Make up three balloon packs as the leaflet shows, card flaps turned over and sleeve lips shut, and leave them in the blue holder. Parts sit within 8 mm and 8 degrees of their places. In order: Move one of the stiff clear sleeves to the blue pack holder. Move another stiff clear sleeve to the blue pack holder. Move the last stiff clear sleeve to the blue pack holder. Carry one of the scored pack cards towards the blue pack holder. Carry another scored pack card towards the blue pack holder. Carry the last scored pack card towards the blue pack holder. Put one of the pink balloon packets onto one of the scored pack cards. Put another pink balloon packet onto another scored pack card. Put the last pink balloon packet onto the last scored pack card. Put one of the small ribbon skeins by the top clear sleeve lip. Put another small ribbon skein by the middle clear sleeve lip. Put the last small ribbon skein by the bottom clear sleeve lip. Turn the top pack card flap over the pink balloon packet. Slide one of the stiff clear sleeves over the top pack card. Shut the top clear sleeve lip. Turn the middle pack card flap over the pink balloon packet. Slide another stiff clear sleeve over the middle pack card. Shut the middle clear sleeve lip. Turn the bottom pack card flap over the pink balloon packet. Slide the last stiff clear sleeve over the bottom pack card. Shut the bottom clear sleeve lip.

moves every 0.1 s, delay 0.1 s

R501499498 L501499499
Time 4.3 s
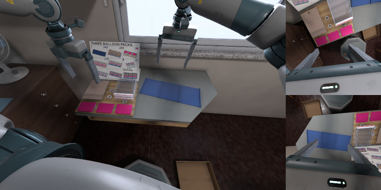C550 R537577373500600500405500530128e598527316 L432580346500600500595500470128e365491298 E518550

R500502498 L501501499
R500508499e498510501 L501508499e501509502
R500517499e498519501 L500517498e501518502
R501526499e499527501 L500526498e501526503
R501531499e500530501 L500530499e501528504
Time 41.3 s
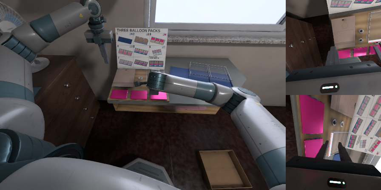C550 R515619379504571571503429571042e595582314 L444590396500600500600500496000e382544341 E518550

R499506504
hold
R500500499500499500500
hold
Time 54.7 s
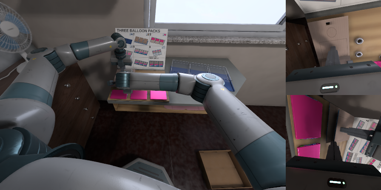C550 R480623386503571570503429571000e562572323 L466627402500600500600500496000e398560350 E518550

hold
hold
R501480501 L500486498
R501462504 L500468498
R501446509 L500451498
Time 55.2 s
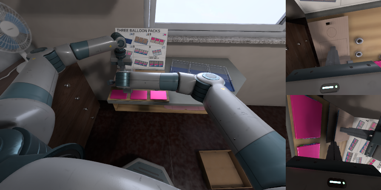C550 R481621386503571570502430571000e562571323 L466626401500600500600500496000e398560350 E518550

R503442511 L500444497
R509446506 L500445498
R520452498 L500450499
R536464490 L501460499
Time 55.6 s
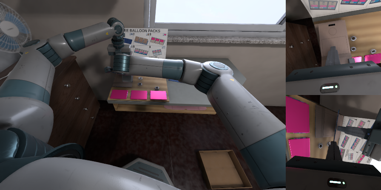C550 R483601389503571571503429571000e564558325 L465607401501600500600499496000e398551351 E518550

R552475486501501500500 L501470499
R563487484e558500491 L501482499
R567494484500502500500
R569499483 L500496499
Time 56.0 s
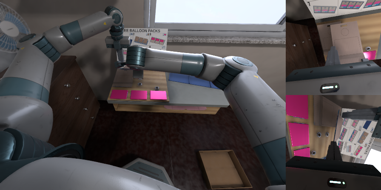C550 R498595385503570571503429570000e577555324 L465599401500600500600500496000e398548351 E518550

R569501484500502500500 Le502498501
R569501483500502499500
R569501483500502499500
R569501483500502500500
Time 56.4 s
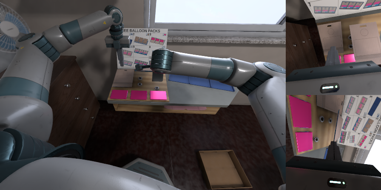C550 R521595380505570571504429570000e598557317 L465599401500600500600500496000e398547351 E518550

R569501484500502500500
R569500484500502500500
R569500483500502500500
R569500483500502500500
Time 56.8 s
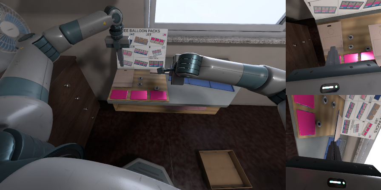C550 R544596375506570571506428570000e619557306 L465599401500600500600500496000e398547351 E518550

R569501483500502500500
R569500484500502499500
R569500484
R569500484500502500500
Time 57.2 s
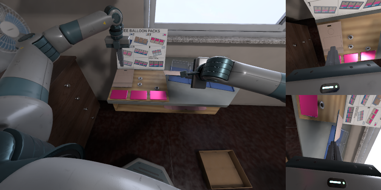C550 R567596370507570571507428569000e637558290 L465599401500600500600500496000e398547351 E518550

R569500483500502500500
R569501483500502500500e537496439
R568500483500502500500
R568500484500502500500
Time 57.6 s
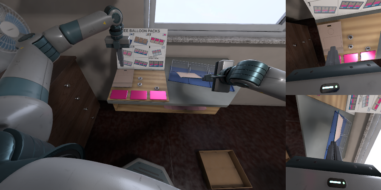C550 R593596364509570571508428569000e654557265 L465599402500600500600500496000e398547351 E518550

R568500484 L500499499
R568500484500502500500
R569500484501502500500
R568500483501502500500e513493446
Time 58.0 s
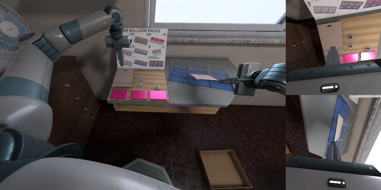C550 R615597359510570571510428569000e662556245 L465599402500600500600500496000e398547351 E518550

R568500483
R568499483501502499500
R566501484
R558511487
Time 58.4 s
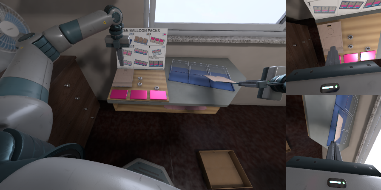C550 R636597355512569571511428568000e664553232 L465598402500600500600500496000e398547352 E518550

R546521491500501500500
R529525499500501500500
R515523506
R506515507
